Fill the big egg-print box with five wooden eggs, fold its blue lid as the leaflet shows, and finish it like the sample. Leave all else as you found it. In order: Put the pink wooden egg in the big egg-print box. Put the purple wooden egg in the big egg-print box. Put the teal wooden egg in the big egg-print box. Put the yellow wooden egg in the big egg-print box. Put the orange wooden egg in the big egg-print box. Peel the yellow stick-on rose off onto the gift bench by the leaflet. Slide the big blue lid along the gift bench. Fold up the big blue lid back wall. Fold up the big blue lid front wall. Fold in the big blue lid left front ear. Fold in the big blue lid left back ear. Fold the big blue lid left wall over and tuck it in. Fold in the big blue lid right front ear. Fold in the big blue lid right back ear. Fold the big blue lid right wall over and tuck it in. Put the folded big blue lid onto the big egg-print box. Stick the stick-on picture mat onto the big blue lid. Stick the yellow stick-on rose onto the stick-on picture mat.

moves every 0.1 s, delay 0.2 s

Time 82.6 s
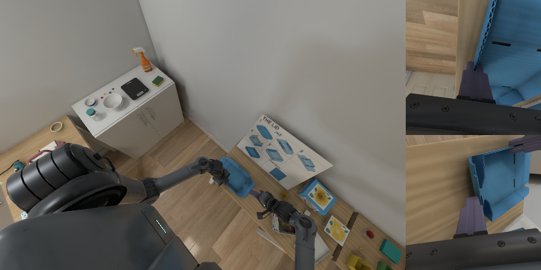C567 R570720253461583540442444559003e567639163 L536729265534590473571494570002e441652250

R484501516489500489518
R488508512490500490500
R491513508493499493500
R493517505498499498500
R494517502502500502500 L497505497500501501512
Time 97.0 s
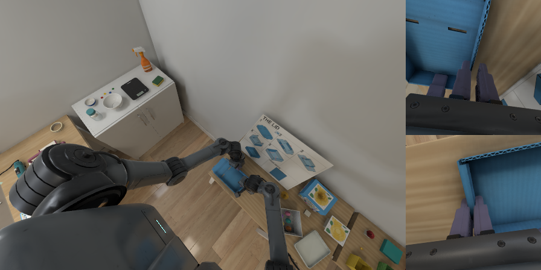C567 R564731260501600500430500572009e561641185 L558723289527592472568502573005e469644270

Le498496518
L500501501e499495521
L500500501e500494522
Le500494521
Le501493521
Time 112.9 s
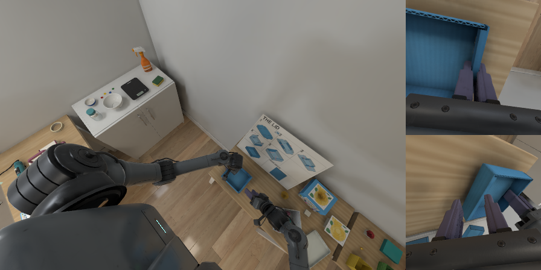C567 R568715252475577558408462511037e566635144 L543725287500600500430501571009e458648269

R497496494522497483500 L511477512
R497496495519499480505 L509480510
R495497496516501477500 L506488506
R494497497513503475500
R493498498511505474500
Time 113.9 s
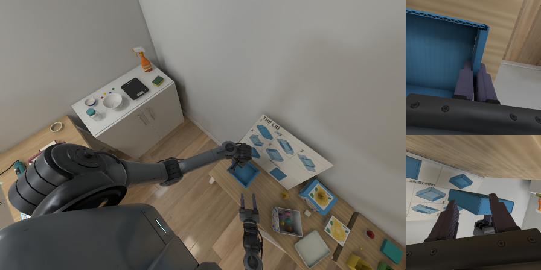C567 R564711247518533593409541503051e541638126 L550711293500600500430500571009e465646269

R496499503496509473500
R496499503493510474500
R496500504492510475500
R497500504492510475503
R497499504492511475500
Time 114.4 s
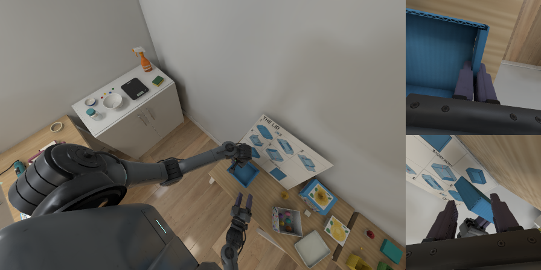C567 R561710248548519586446584512055e524645134 L550711293500600500430500571009e465646269

R496498504491511475500
R498498507492510476500
R503499510493508478500
R510499515495505487500
R517499518498502496500
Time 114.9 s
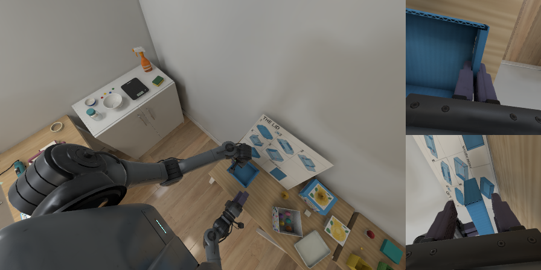C567 R559710251567505574488599504058e514649148 L549711293500600500430500571009e465646269

R520500518500501499500
R517500516500500500474
R509500509
hold
hold
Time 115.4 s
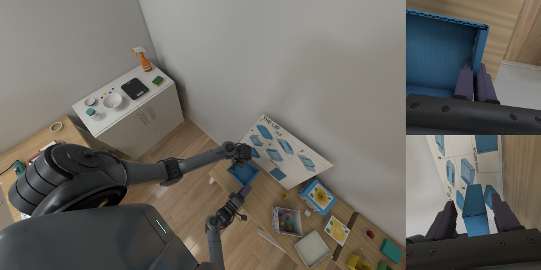C567 R567709260571500570500600500058e515651161 L550711293500600500430500571009e465646269

hold
R500500501
hold
hold
R499500500500500500490 L500500500500500500515
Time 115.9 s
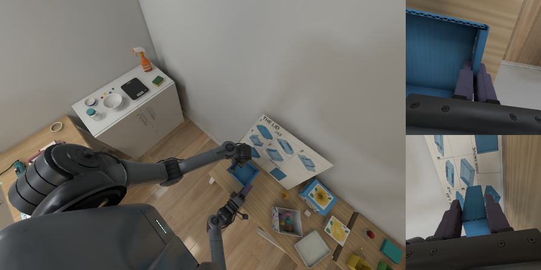C567 R568709260571500570500600500040e516651161 L550711293500600499430501571009e465646269

hold
hold
R500500500
hold
hold
L500494500
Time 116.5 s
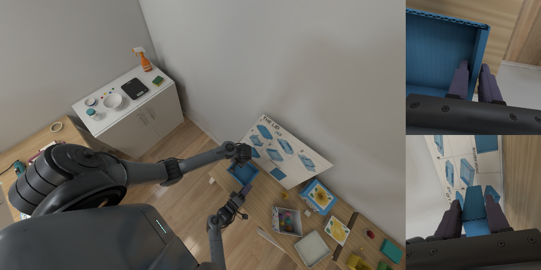C567 R568709260571500570500600500039e516651161 L550711293500600499430501571024e465646269

L500483500
L496475505502503497494
L489470513506507491500
L480472520510511487487
L476477524512514484500
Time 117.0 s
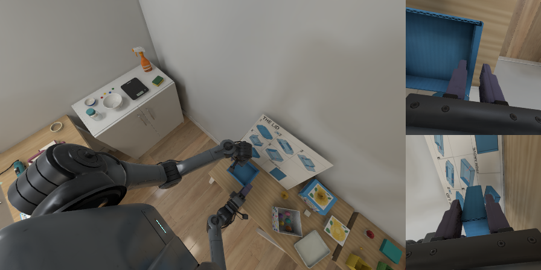C567 R568709260571500570500600500039e516651161 L549703295504600502432502573024e464646267

R500497498506499508500 L475480525513515482496
R501492494515497521500 L474480525513515481500e435501524
R501489490521495531500e509494464 L476481523512515483494e435493530
R501487490524494534500e510492463 L480483519511513485500e442488528
R502487491524494534500 L488488512507509489500e458489519
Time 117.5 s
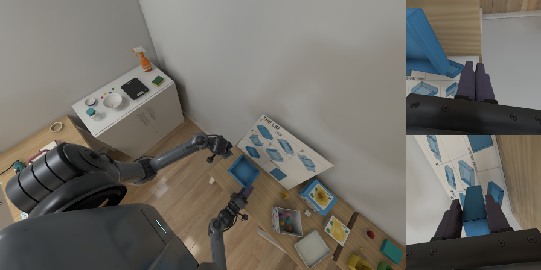C567 R568707258568504573479597514039e516651155 L535690308538590519454501589000e435651271

R501487491524494534500 L494495505503504495500
R502485490524495534500
R501485490524495534500
R500486490524494534500
R501487490522495535500
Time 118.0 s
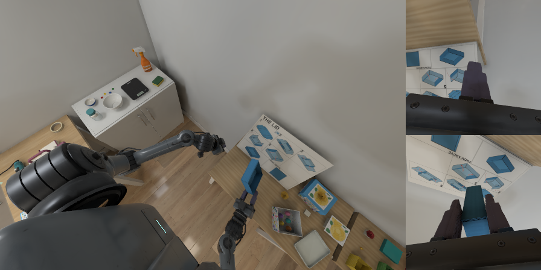C567 R569700253555509583425549545039e520646137 L531686312552583522464498593000e418647280

R502488490520495536490
R501489490518496538490
R501490490516496539490
R500491490514496539500
R501491490513496539500
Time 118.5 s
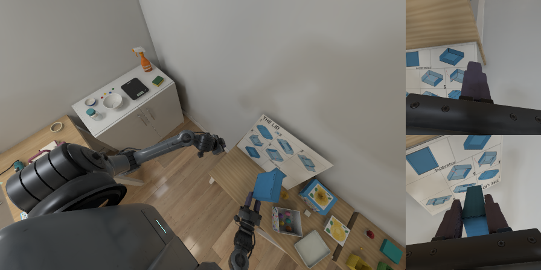C567 R569692247541509591416464541037e520640125 L531686312551583522464498593000e418647280

R501490490513496540500
R500490490513495540500
R500491490513495540500e508493490
R501490490513496540500
R501489490512496540500
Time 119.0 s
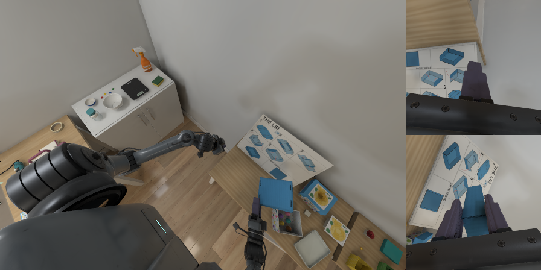C567 R569687241524511596465408519037e522635118 L531686312551583522464498593000e418647280

R500492492510497531500
R500496496505498514500
hold
R501500500500500500500
hold
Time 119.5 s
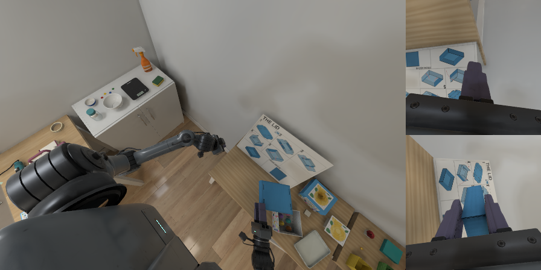C567 R569684238516506599507400505037e523634116 L531686312551583522464498593000e418647280

hold
R500502500 L500502500
R500508500e500508500 L500508500e500508500
R500516501e500517499 L500516500e501517500
R500522500e500522500 L500522500e500522500
R500526500e501522502 L500525500e498520501
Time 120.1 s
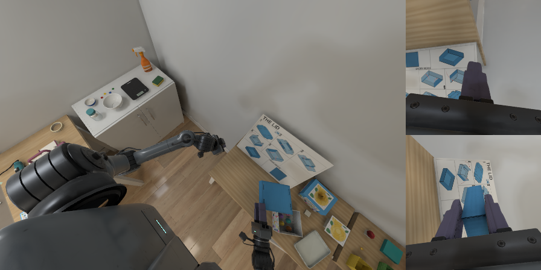C567 R569685238516506599507400505037e523635117 L531687312551583522464498593000e418647280

R500524500e501521502 L500524500e498519501
R500520500e500520500 L500521500e500519501
R500519500e499520499 L500520500e500520500
R500518500e499520499 L499518500e501521499
R500513500e499518497 L499513500e503521498
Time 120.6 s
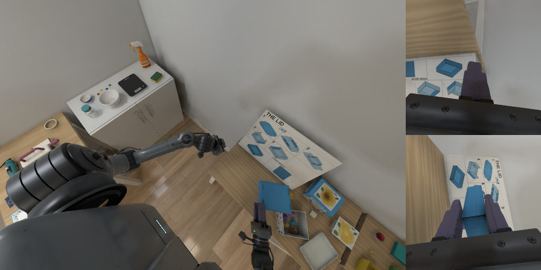C566 R570690243515506599507400505037e525639121 L531692316551583522463498593000e417650284

Re500509497 Le503512498
L501500500
hold
hold
hold
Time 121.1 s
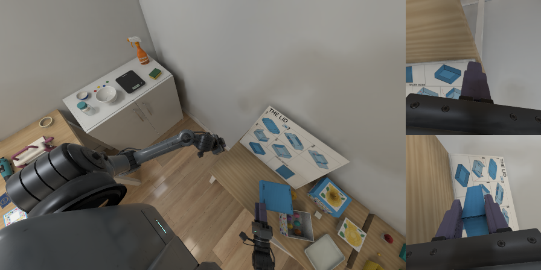C566 R570683239515506599507400505037e525633117 L531684313551583522464498593000e419645280

R508501492
R517501482
R524501474
R529502470
R531502469
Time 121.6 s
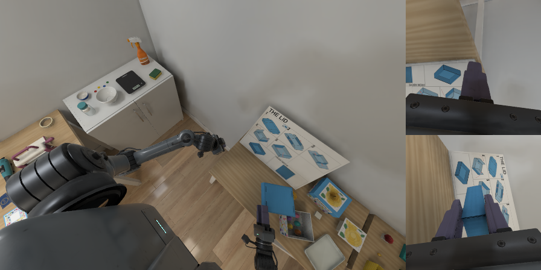C566 R574683235515506599507400505037e526632115 L531685313551583522464498593000e419646280

R531502469
R531502469
R530503469
R527504472
R523507477
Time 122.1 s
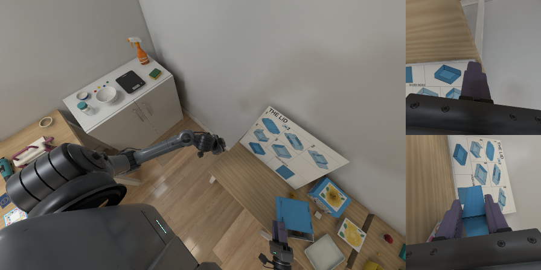C566 R592684216515506599507400505037e535626110 L531685313551583522464498593000e419646280

R513510487500499500500
R504511496
R498508499
R496504498
R496502497
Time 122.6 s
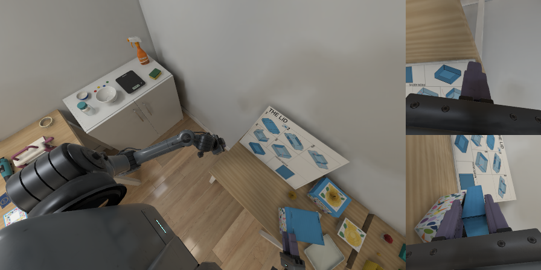C566 R600689208514506599507400505037e540626111 L531685313551583522464498593000e418646280

R496501498
R497504499501500499500
R498507499502500497500
R499508500503501497500
R499508500503501497500
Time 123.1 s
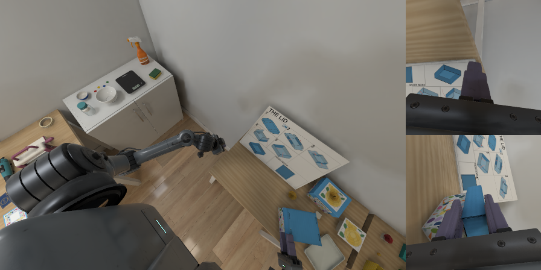C566 R598691207514505599505400504037e540627112 L531685313551583522464498593000e418646280

R500510500502500497500
R501512501
R502513501500500499500
R502513501501500499515
R502508501
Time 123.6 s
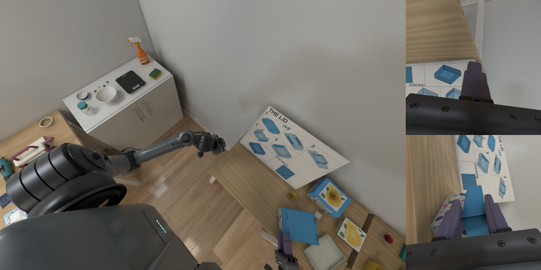C566 R598696207515501599501400500037e542630116 L531685313551583522464498593000e419646280

hold
hold
hold
hold
R499500498500500500497
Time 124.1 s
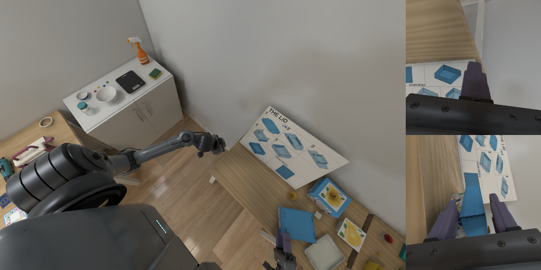C566 R599699207515499599500400499052e543631118 L531685313551583522464498593000e418646280

R498499489
R495498481499501500500
R488493484496505502500
R480488493494510504490e458487476
R474484508491515505500
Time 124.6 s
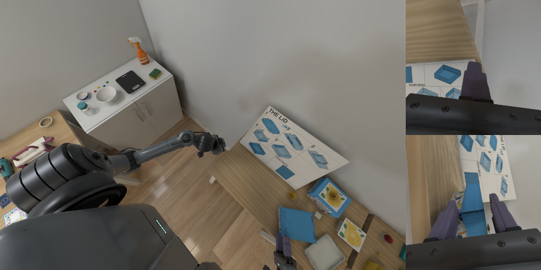C566 R597698202517501599500400501049e538628113 L531685313551583522464498593000e419646280

R472481519489518505495
R471479524488519505500
R470479524488519506497
R470479523489519506500
R470479523489519506500
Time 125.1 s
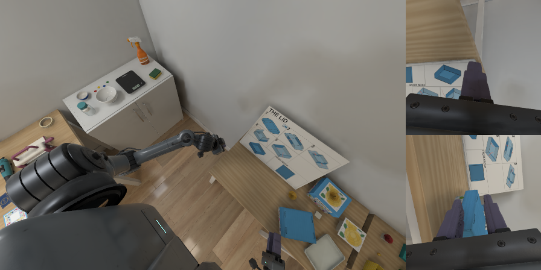C566 R582688209544523587513403519032e505623108 L531685313551583522464498593000e419646280

R474482520490517505500e449496525
R480486515492513504500e460496524
R489492508495507502500
R496497503499502501500
hold
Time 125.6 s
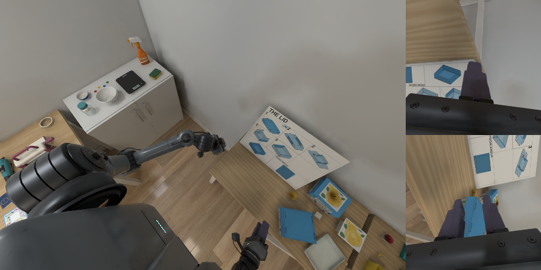C566 R569679219564541565529409529032e482620118 L531685313551583522464498593000e419646280

hold
R500501500
B500495500
B500485500
B500475500
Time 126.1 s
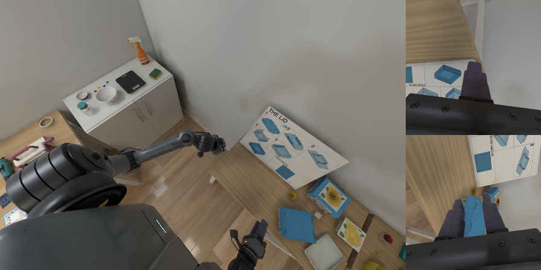C566 R568679220564542564530409529032e480620120 L531685313551583522464498593000e418646280

B500465499
B500456499
B500449500
B500443500
B500438499
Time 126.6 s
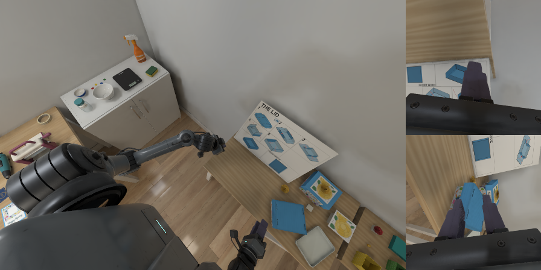C566 R568680218565542563531409529032e481621117 L532686312552583521464498593000e421646277

B500435499
B500433499
B500433499
B500436499
B500440500
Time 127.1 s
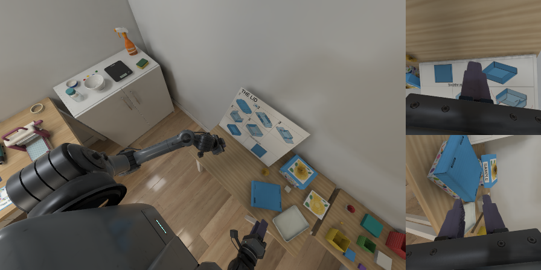C566 R573679215565542563531409529032e486621114 L537685309552583522464498593000e426646274

B500444500
B500450499
B500459499
B500468500
B500477500
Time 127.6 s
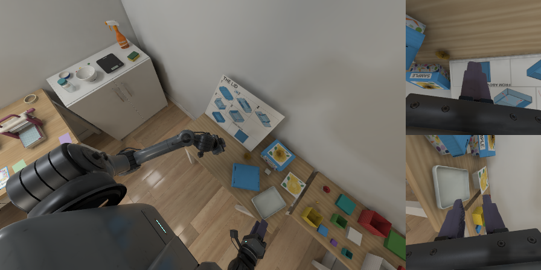C567 R567680218565542563530409529032e478622120 L531686312552583522464498593000e417647280

B500487500
hold
hold
hold
hold
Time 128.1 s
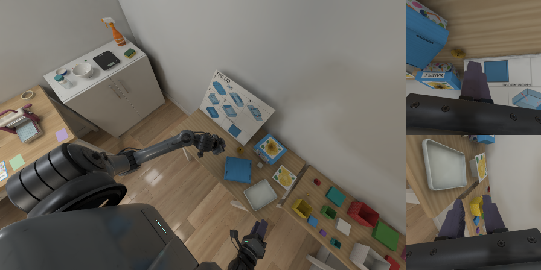C566 R568680222564542564530409529032e479621123 L531686316551583522464498593000e418647283

hold
hold
R510504510
R521508521
R530510530
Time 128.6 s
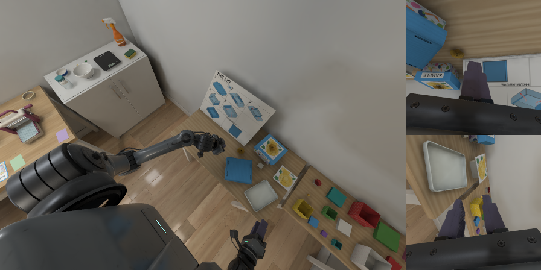C566 R568680222564542564530409529032e479621123 L531686316551583522464498593000e418647283

R533513533
R534514534
R535513534499499500500
R535513534
R535514534
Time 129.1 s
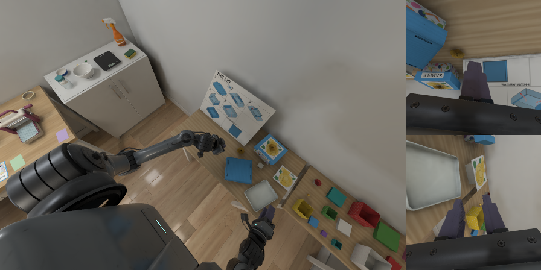C566 R585687240564542564530409529032e495641140 L531686316551583522464498593000e418647283

R534516534
R532517532
R525517526
R518515518
R509509509
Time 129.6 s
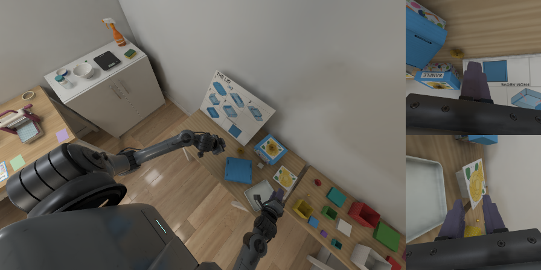C566 R604696258564542564530409530032e511650159 L531686316551583522464498593000e418647283

R503503502e506501500
hold
hold
R504503505
R509507510
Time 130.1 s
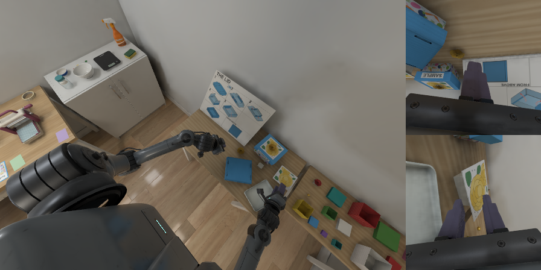C566 R608699262564542564530409530032e515651161 L531686316551583522464498593000e418647283

R512507512
R511506511500500500480
R506501507
R502494502500500500468
R500491500
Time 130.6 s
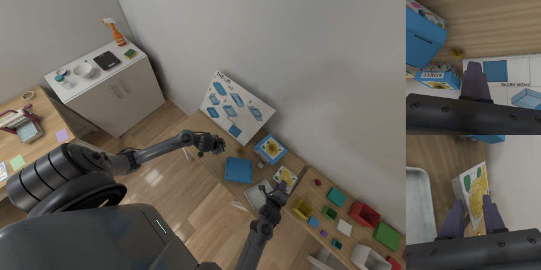C566 R612702267564542564530409530031e520652167 L531686316551583522464498593000e418647283

R502485501
R501492500
R501493500
R500496500
R498498498 L501499499
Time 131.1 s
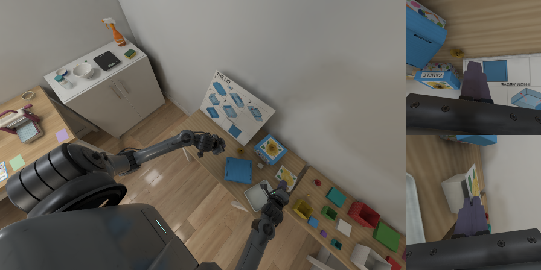C566 R613697267564541565529409529001e519652166 L531686316551583522464498593000e418647283

R492492495 L505496496
R485484491 L511493492
R477475489500499500500 L518490488
R470470489500497500500 L522487485
R461475494500493500500e481493474 L519488487
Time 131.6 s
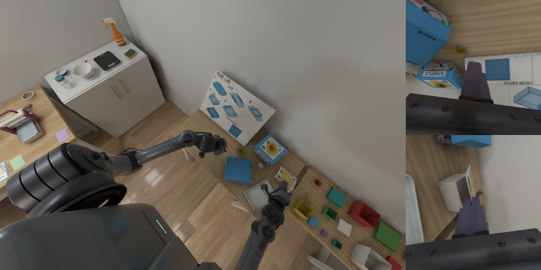C566 R609690265564542564530409530000e513651161 L534684314551583522464498593000e423648282

R455484502500489500500e487492474 L514491490501501500500
R451493510500485500500 L507495495
R450499516500483500500 L502499499500500500500
R450502517500482500500
R449502517501482500500
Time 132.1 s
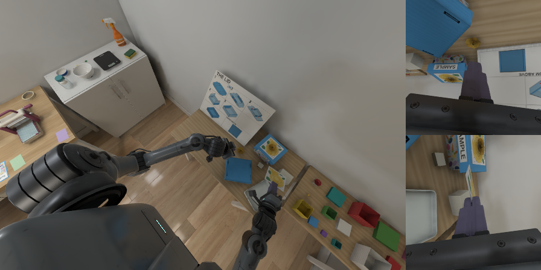C566 R585681266550543575523410536000e506647149 L542679308551583522464497593000e429648282

R450503516501482500500
R450503515500482500500
R457502513500484500500
R467501510500488500500
R482501506500493500500
